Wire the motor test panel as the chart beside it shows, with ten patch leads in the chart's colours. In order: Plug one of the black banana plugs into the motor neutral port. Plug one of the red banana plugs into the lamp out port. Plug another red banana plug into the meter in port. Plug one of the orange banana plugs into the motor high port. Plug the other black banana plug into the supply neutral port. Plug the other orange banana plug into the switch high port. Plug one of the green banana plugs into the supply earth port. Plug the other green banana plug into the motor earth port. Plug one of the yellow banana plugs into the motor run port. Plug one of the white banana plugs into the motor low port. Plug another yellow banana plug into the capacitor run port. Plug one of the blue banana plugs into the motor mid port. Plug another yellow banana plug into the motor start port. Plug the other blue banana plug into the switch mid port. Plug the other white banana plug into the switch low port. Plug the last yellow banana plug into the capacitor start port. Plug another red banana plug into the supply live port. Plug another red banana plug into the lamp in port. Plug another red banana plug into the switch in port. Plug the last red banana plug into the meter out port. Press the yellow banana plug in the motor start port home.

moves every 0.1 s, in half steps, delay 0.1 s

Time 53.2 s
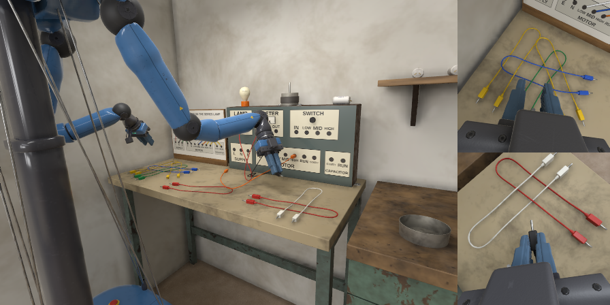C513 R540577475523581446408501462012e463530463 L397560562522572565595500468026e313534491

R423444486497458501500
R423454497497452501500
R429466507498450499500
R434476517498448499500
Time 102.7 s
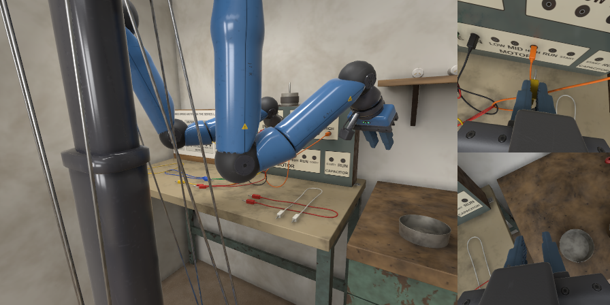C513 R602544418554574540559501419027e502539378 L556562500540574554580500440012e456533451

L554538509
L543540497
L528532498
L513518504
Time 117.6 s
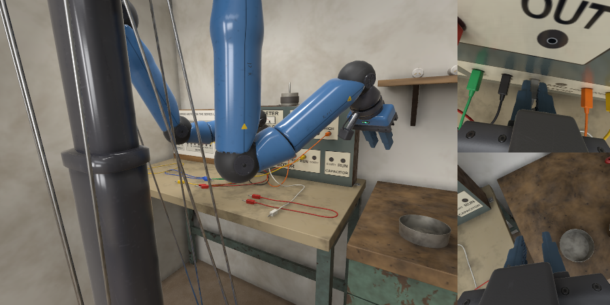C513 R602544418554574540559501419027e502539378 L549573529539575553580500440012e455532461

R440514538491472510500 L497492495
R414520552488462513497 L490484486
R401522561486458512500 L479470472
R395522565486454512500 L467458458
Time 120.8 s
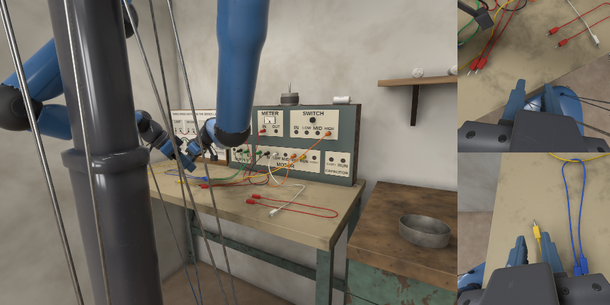C513 R447581517440574529543500590024e500529423 L465567464563575520531500405027e386507385

R499526502
hold
hold
hold
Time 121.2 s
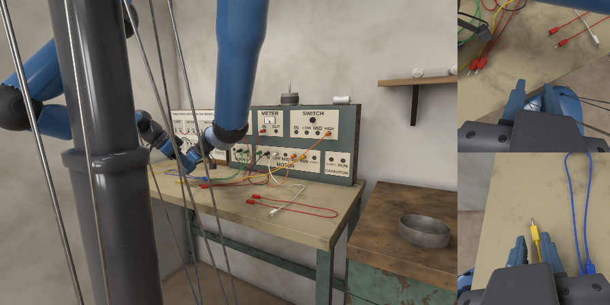C513 R446588518440574529543500590024e499527425 L465567464563575520531500405027e386507385

hold
L500500500
hold
R502500501
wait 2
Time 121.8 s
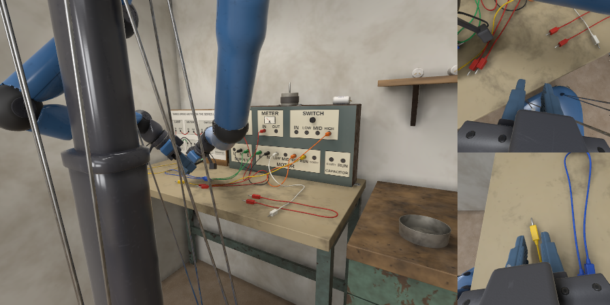C513 R446588518440574529543500590024e499527425 L465567464563575520531500405027e386507385

hold
R491510503500496500500
R479522508500492500500
R475532511500492500500
R475538511500492500500
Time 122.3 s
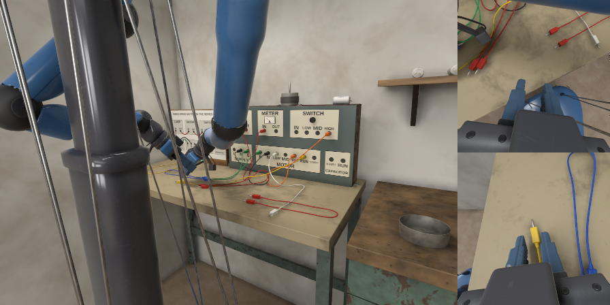C513 R444590519439574527541500591024e498525428 L465567463563575520531500405027e386507385

R485532508
R495522503500500500476
hold
R501502498
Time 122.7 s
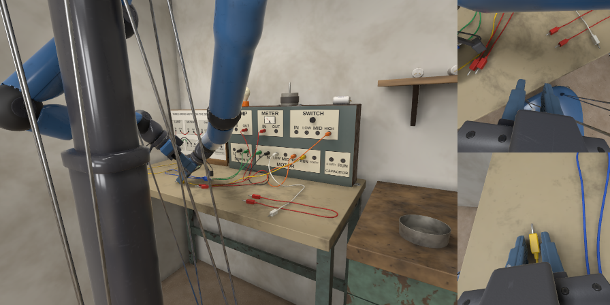C513 R440597521438574525538500593024e495519436 L465567464563575520531500405027e386507385

hold
hold
hold
R500498500
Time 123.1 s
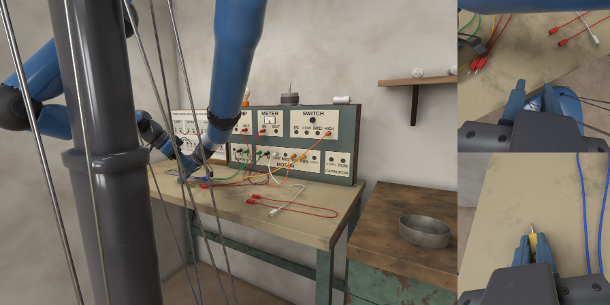C513 R440598521438574525538500593012e495519437 L465567463563575520531500405027e386507385

R500488500
R500470500
R505446497
R513426494502502501500
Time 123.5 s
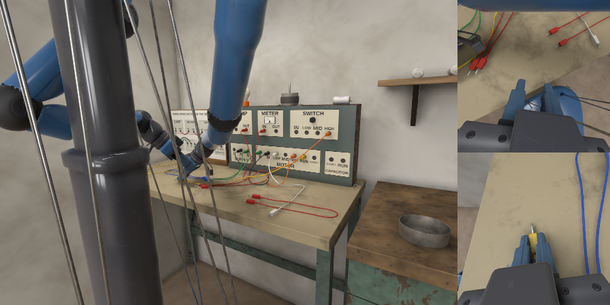C513 R441594521438574525538500593012e496520434 L465567464563575520531500405027e386507385

R537426482501508503500
R564434472501514504500
R583442463501520504500
R597446458501524504500
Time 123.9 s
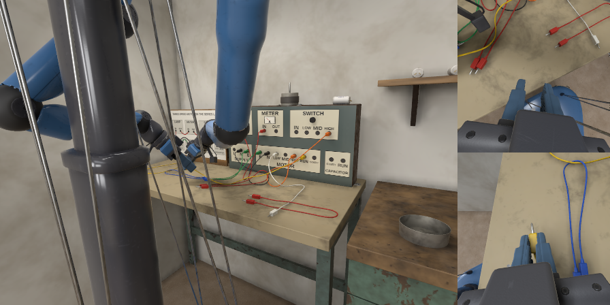C513 R449579517439573530543500590012e501529422 L465567464563575520531500405027e386507385

R606454452501528503500
R607464448501532503500
R608474444502536501500
R611480443500538500500
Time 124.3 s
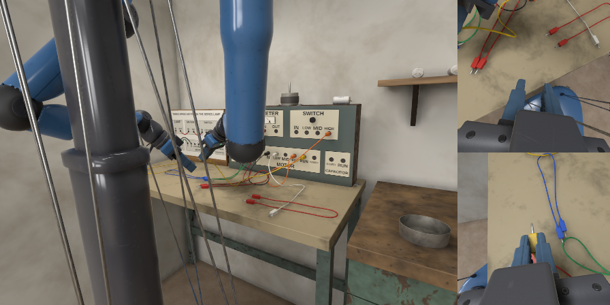C513 R472568506445572543562500579012e508537402 L465567464563575520531500405027e386507385

R611486441498540499500
R612490439498542499500
R614494438499544497500
R615498436499546497500
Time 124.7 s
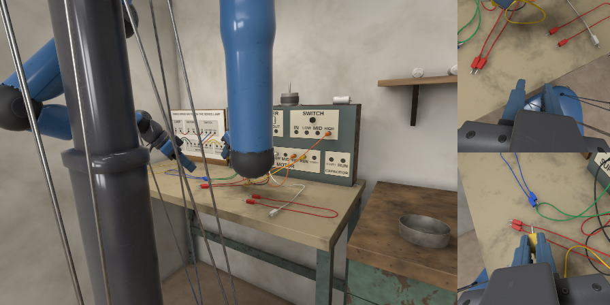C513 R496565493461572557583500556012e510540382 L465567464563575520531500405027e386507385

R615498436498546499500
R615498436498546499500
R614498438498546499500
R616498438496546499500
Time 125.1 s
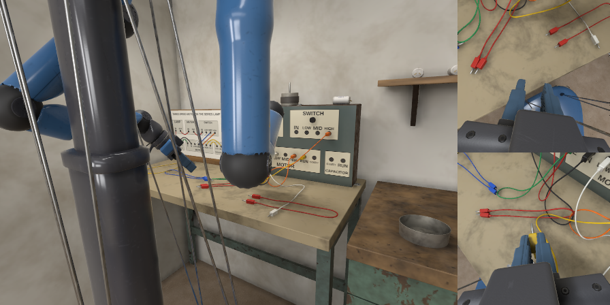C513 R522563479483573566597500525012e505539367 L465567463563575520531500405027e386507385

R619500441496548499500
R620502446498548499500
R622504453498550499500
R624508460499550497500
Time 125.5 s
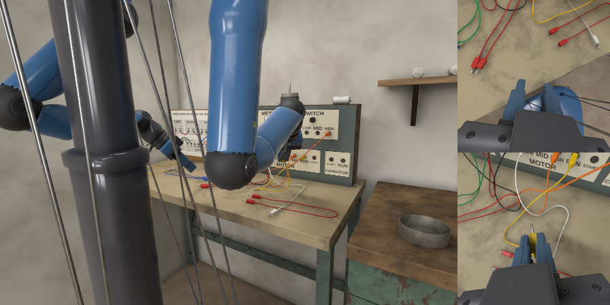C513 R551563464509574566599501485012e497538365 L465567464563575520531500405027e386507385

R626512473499550497500
R626516488498552499500
R616518512500544500500
R602520535501530498500
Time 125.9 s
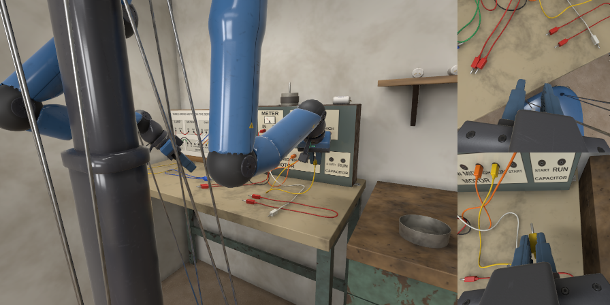C513 R575565459531575559588500453012e500539371 L465567463563575520531500405027e386507385

R587520555501518498500
R572518571
R559518573
R548518566
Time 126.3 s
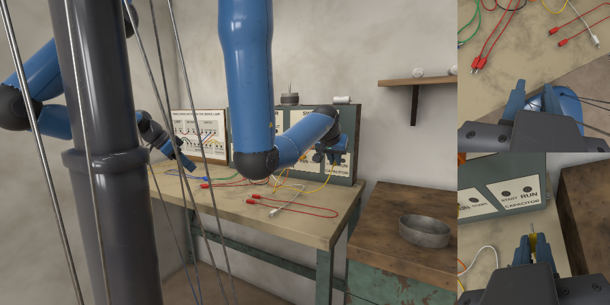C513 R594569470540574554580500440012e514540384 L465567464563575520531500405027e386507385

R535516549
R520512529
R508506513
hold
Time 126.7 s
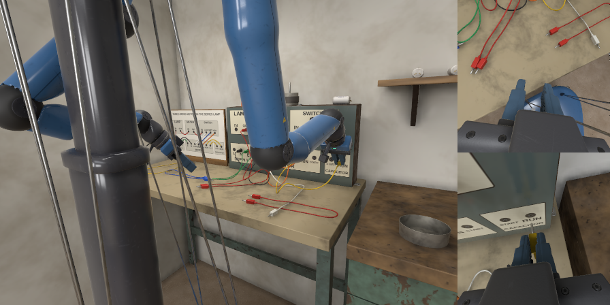C513 R602573481540574554580500440012e522538393 L465567464563575520531500405027e386507385

R500500500
hold
hold
R503500503
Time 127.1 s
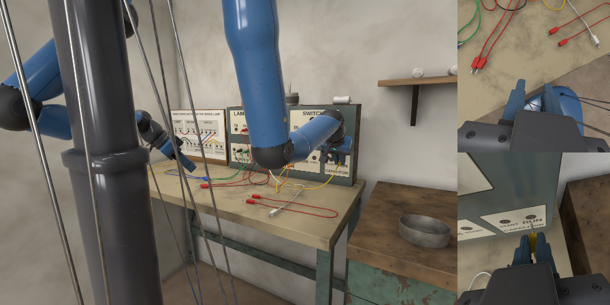C513 R602573481540574554580500441012e523538393 L465567464563575520531500405027e386507385

R508500509
R510500514
R512500516
R512500516
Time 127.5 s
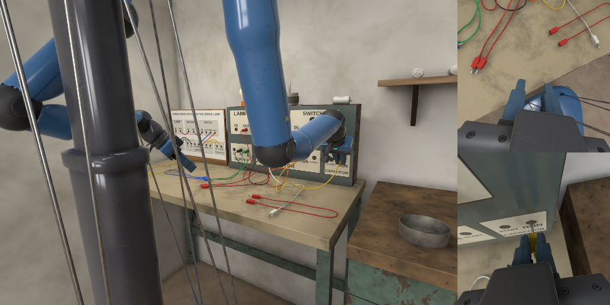C513 R604573484540574554580500441012e524537395 L465567464563575520531500405027e386507385

R515500519
R519502525
R516500522
R516500522
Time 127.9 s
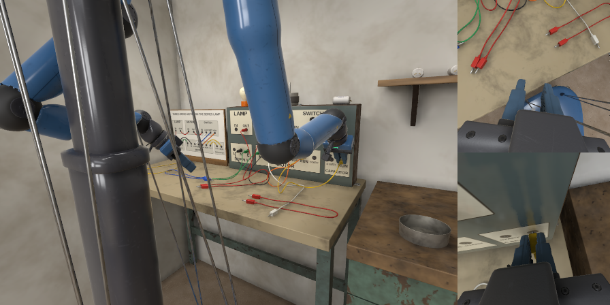C513 R606573487540574554580500441012e527536398 L465567463563575520531500405027e386507385

R519502525
hold
hold
R512502514
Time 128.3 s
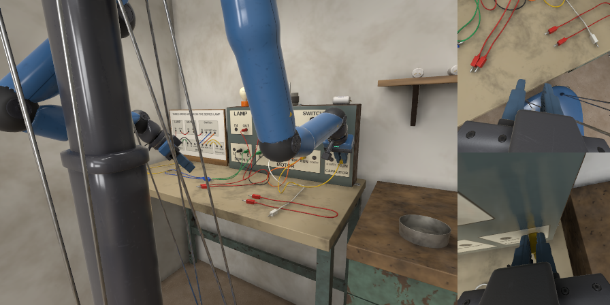C513 R606573487539575553580500440012e529535400 L464567462563575521531500405027e386507385

R503502503
R502502501
R501502503
hold
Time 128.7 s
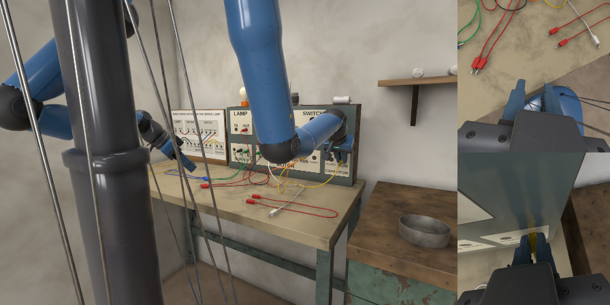C513 R606573487540575553580500440012e528536399 L465567464563575520531500405027e386507385

hold
R501500503500500500515 L501502511498502506500
L501506523495506515503
R497494497 L501512544492512527500
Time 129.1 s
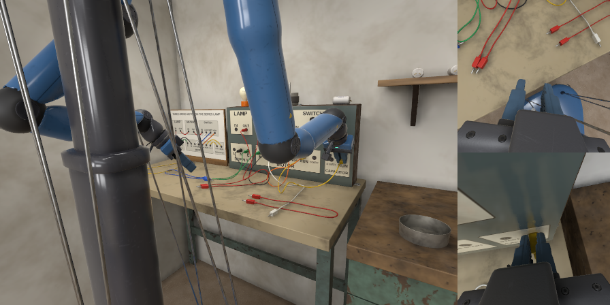C513 R606573487540575553580500440012e528536399 L465567465561577519529500404027e387509386

R490482486 L496516564491518535504
R476464469 L495518589493522534500
R463454452 L493520607495522528500
R459452432502502501500 L495520616498522520500
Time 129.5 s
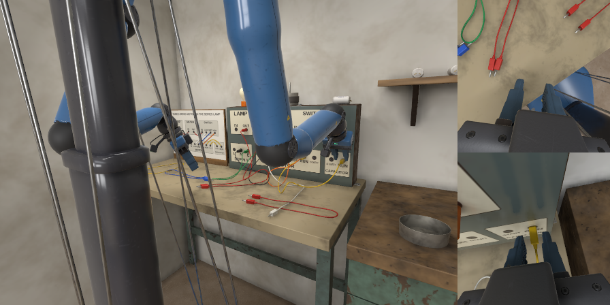C513 R603568482540575553580500440027e525537396 L465571481543590507515500401031e402527402

R460456416500504500500 L496520618498522512500
R477462402500508500500 L498520617499522504500
R496464394500514500500 L500520613499520496500
R507466391500516500500 L499518609500520487500
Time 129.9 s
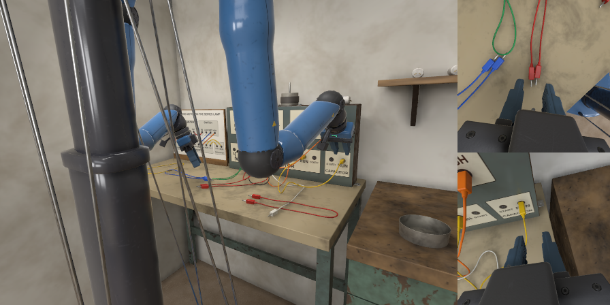C513 R596558463543574552577500436027e515540384 L464576508538593499498499400031e419539430

R512466389500518500500 L498520604501518484500
R515468387500520500500 L499534584500514485500
R514468389500518500500 L500546559500510487500
R516468392498518499500 L500542532
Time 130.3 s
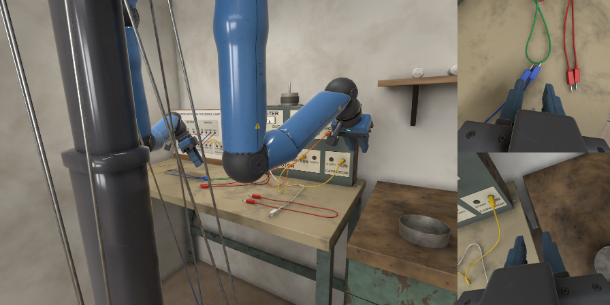C513 R599551438549574546568501427027e506540378 L463583528547588492485500401031e424539453

R515472400498518499500 L501530509501500498500
R512480424500512500500 L501516498
R507488452500508500500
R505494478
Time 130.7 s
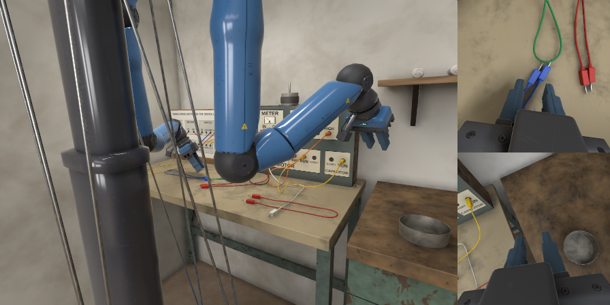C513 R601545420554574541560500420027e502539378 L463588531549587492484500401031e425539457

R502498494
hold
hold
L501502503499508496500
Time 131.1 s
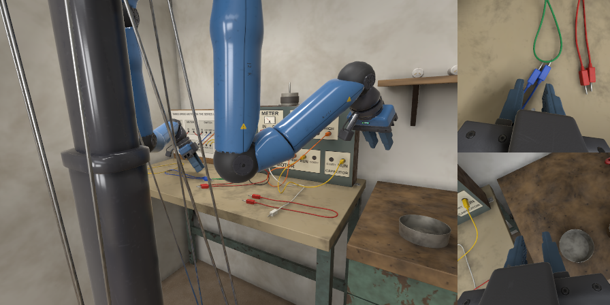C513 R602544418554574540559500419027e502539378 L464588531549587492484500401031e425539456

L501506504499516491493
L501510509496526486500
L502514513495536484488
L501516515493540481500
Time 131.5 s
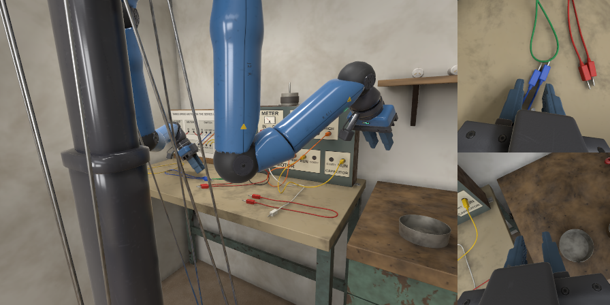C513 R602544418554574540559500419027e502539378 L464590532554582482469500405031e425538462

L502518513491536482500
L502522507494524487500
L499524502497510495500
L498520499500502500500
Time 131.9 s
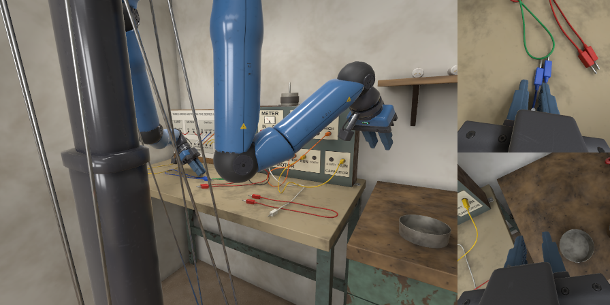C513 R602544418554574540559500419027e502539378 L464596535557574465448500415019e425533478

L500512500502500501513
hold
hold
hold
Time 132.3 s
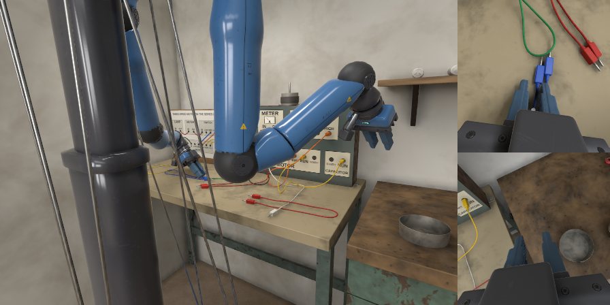C513 R602544418554574540559500419027e502539378 L464597535557574465448500415019e425533478

hold
hold
L501502496
L504502493
L510502488
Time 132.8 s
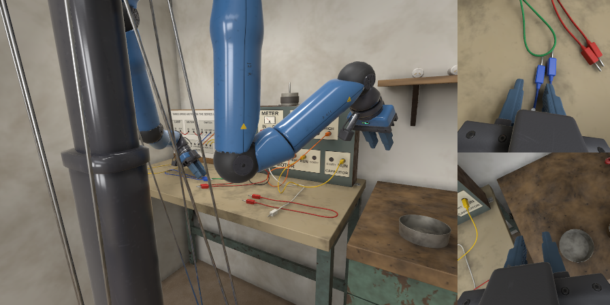C513 R602544418554574540559500419027e502539378 L464597535557574465448500415032e426533478

L516502482
L519502479
L519502481
L513502485
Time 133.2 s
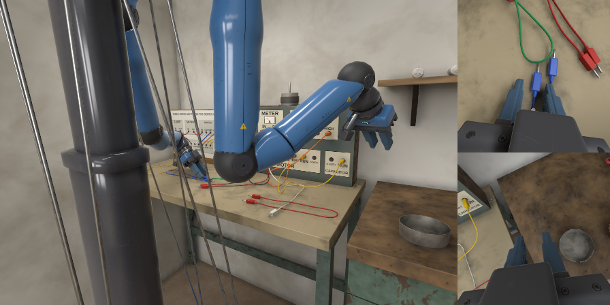C513 R602544418554574540559500419027e502539378 L467597532557575465448500415032e426534475

L507502492
hold
hold
hold
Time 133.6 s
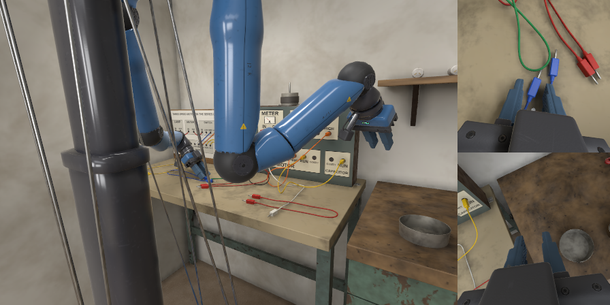C513 R602544418554574540559500419027e502539378 L469597530557575465447500415032e427535473

hold
L508504494
L511506493500500500468
L508506494
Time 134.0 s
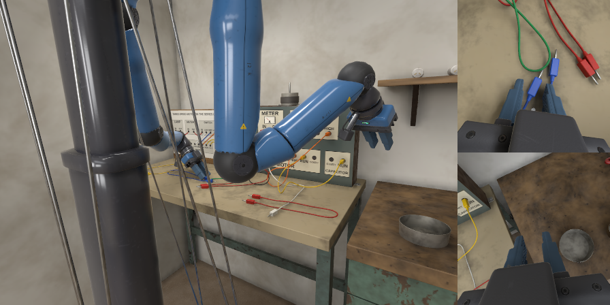C513 R602544418554574540559500419027e502539378 L469597530557575465447500415032e427535473

hold
hold
hold
hold
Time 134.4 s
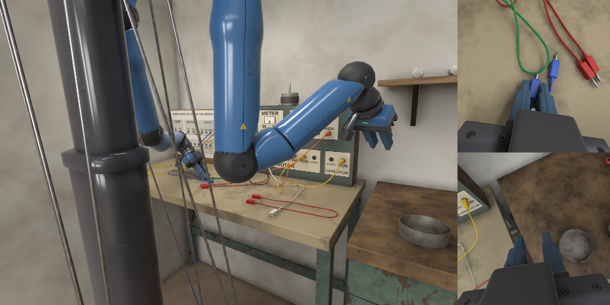C513 R602544418554574540559500419027e502539378 L470598529557575465447500415012e427535473

L503500499
L503490499
L503474499
L504448499500498500500
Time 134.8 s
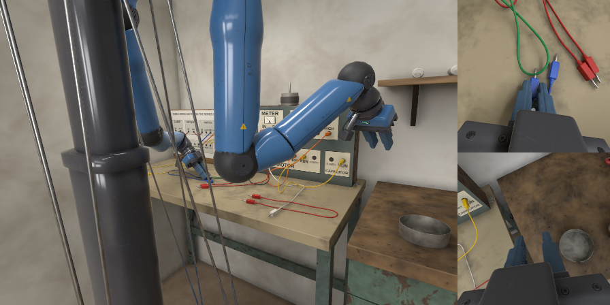C513 R602544418554574540559500419027e502539378 L470597529557575465447500415012e427535472

L513430494498492499500
L538434481498476499500
L562446469498462499500
R501500498 L577460464500454500500
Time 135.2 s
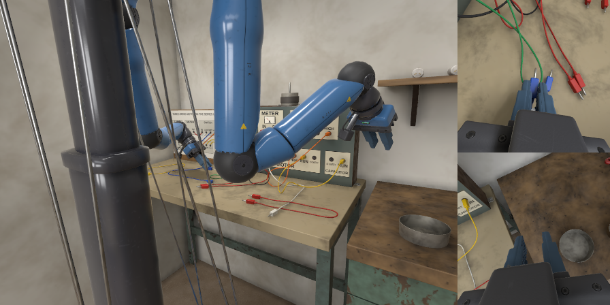C513 R602544418554574540559500419027e502539378 L474584527559575470455500411012e427537466

L582470461501450498500
L582474461501448498500
L581476463501448498500
L581476463501450498500
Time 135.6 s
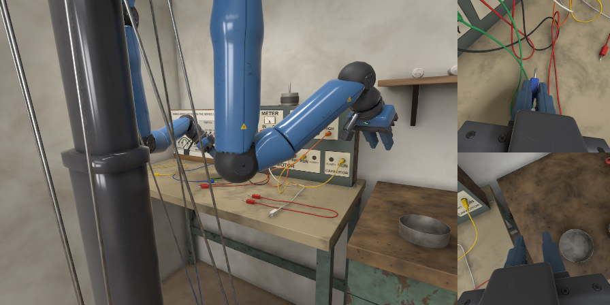C513 R602544418554574540559500419027e502539378 L492577519566575494491500400012e425540448

L579476462501450498500
L579476462501448498500
L581476463501448498500
L581476463499450497500
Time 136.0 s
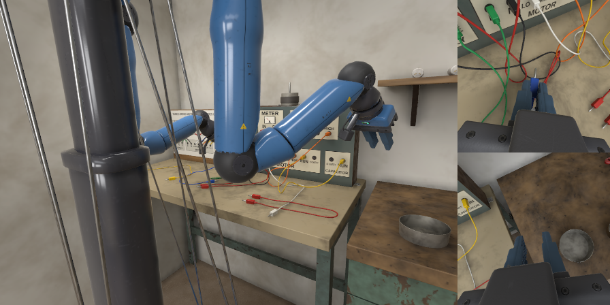C513 R602544418554574540559500419027e502539378 L510571511563575520530500405012e420540440

L583474463498450499500
L584476466500450500500
L584478472501452498500
L585486498499460497500
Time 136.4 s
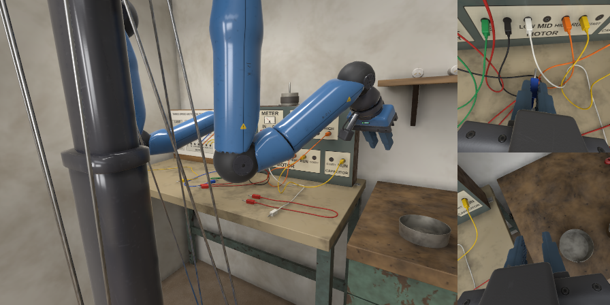C513 R602544418554574540559500419027e502539378 L531565502549575545567501426012e432539447

L584498527498468499500
L572510552500482500500
L557518564
L540530559
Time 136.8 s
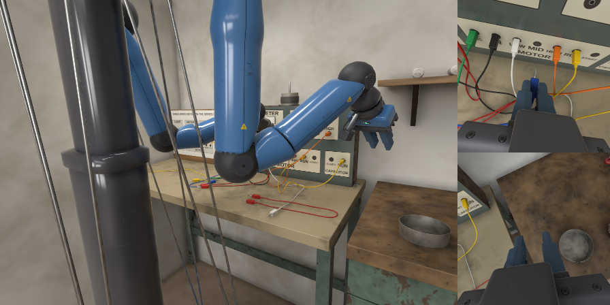C513 R602545418554574540559500419027e502539378 L547565507540574554580500441012e448536452

L527536542
L514530523
L505520512
L501510504
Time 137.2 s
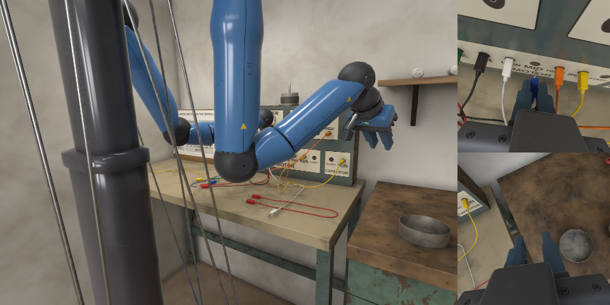C513 R602544418554574540559500419027e502539378 L554572517540574554580500441012e456533457

hold
hold
hold
L499500502
L500498506
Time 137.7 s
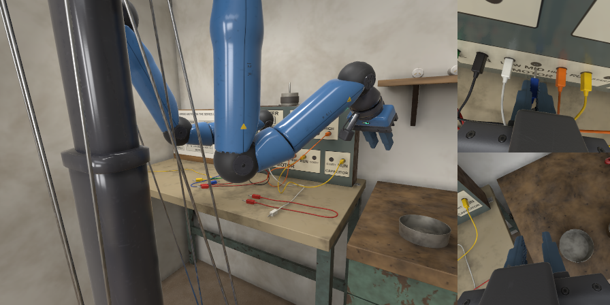C513 R602544418554574540559500419027e502539378 L554573517540574554580500440012e456533457

L506498513
L512498516
L514498517
L511500518500500500500
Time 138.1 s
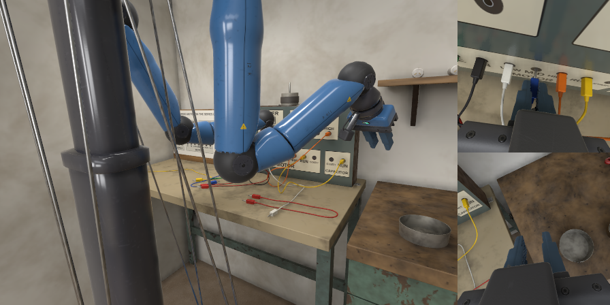C513 R602544418554574540559500419027e502539378 L555573520540574554580500440012e458532458

L513500519
L514500521
L517500524500500500500
L517500524
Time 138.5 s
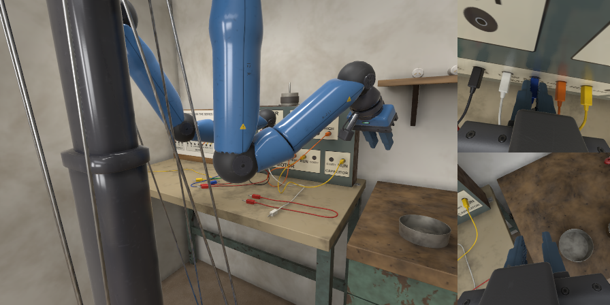C513 R601544417554574540559500419027e502539378 L557573522540575553580500440012e461530460

L517500524
L514500521
L507500511
L501500503
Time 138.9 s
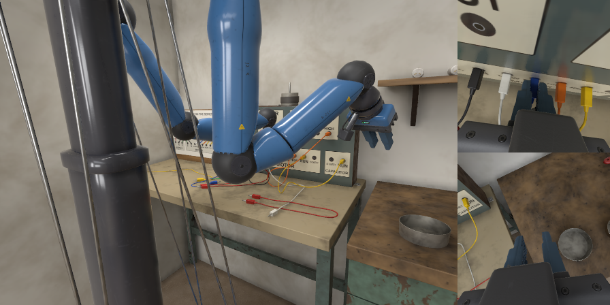C513 R601544417554574540559500419027e502539378 L557573522539576552580500440012e462529461

L500500500
hold
hold
hold
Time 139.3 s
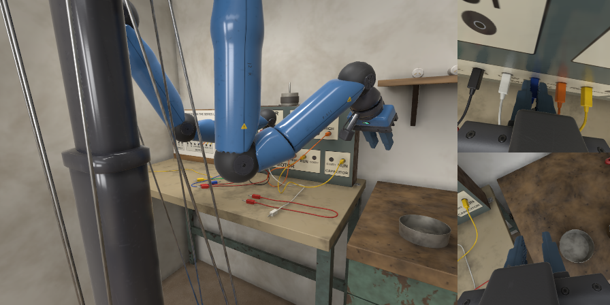C513 R602544418554574540559500419027e502539378 L557573522539575553580500440012e461530460

L501500503501500498515
hold
hold
L499500502502500501500
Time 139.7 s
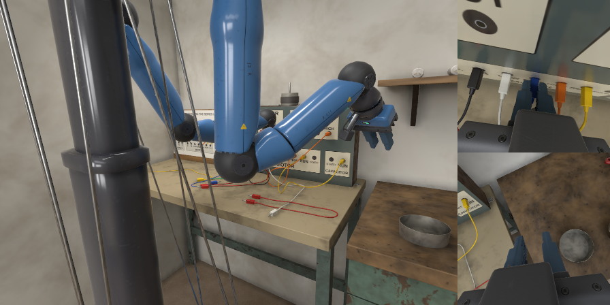C513 R602544418554574540559500419027e502539378 L557573522540575553580499440012e460530460

hold
hold
L499498497
L494490492
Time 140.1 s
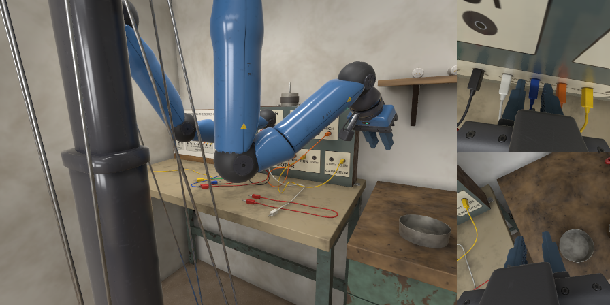C513 R602544418554574540559500419027e502539378 L557573523540575553580500440027e460530460

L488482484
L478468470
L464456455
L442458444
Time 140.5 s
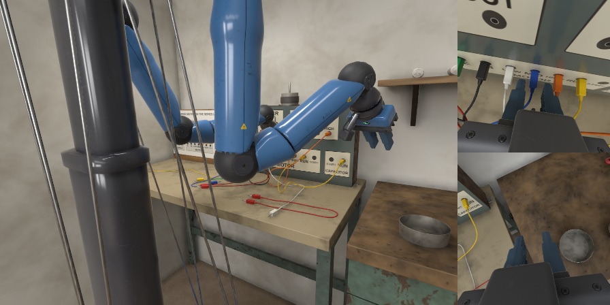C513 R602545418554574540559500419027e502539378 L554568518540575553580500440027e457532458

L425470440500502500500
L406494460500506500500
L394514485500510500500
L389526500500510500500
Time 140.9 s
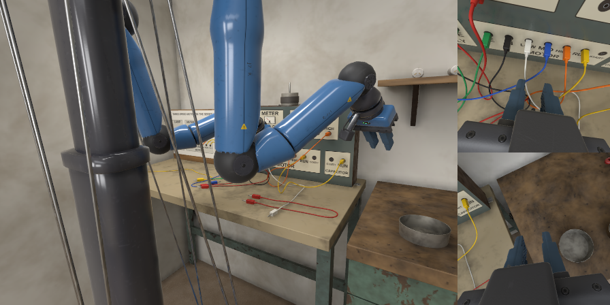C513 R602545418554574540559500419027e502539378 L535564507542575552578500437027e441538451

L387530506502510501500
L389528507503510499500
L391528505501510498500
L390528503500510500500
